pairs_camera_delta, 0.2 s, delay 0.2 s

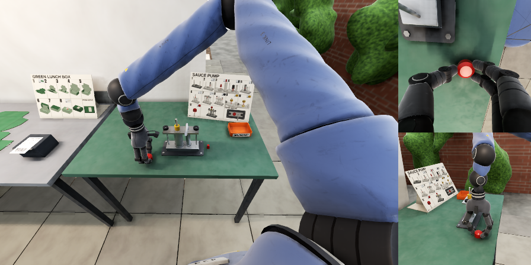R -261 117 727, 1 75 67, -1 67 -75, 28, tips 0 -26 175, 15 26 177, -15 24 177. Camera 607, 0 -74 -67

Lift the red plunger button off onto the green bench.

position x=+0 y=+4 z=+4 rotation rx=+0.1 ry=-0.2 rz=+0.2 grip=-15 thumb thumb_x=+0 thumb_y=+26 thumb_z=-11 index index_x=+0 index_y=-21 index_z=-8 middle middle_x=+0 middle_y=-20 middle_z=-7
